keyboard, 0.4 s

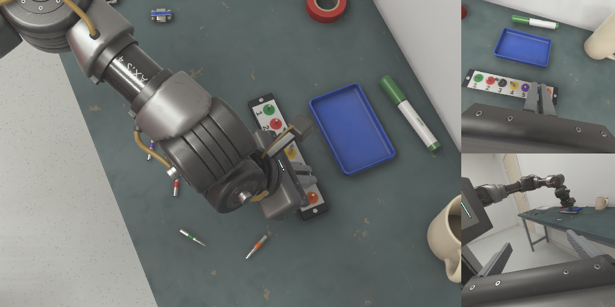R -265 865 -193, 18 7 98, 98 -2 -17, 110. L 137 971 338, 57 78 25, 40 0 -92, 6. Camera 1012, 3 93 36, 100 -3 0

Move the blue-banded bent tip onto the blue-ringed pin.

L> d1 f3 x6
